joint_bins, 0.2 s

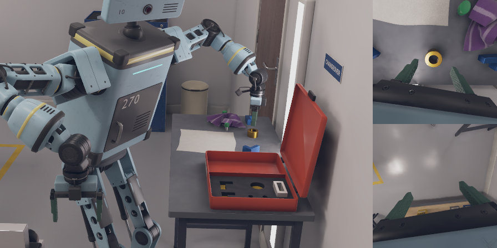R joints 43 107 -54 124 -92 59 -105, 275 -503 117, -1 -1 -100, 78 62 -1, 110. L joints 47 102 -62 99 -83 56 -161, 288 621 78, 0 -1 -100, -36 93 -1, 76. Torso joints 471. Base. Camera 1173 -1378 887, -50 79 -36, 84 54 4

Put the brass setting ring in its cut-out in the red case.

128 128 128 128 128 128 128 255 125 122 126 124 124 123 130 177 128 128 128 128
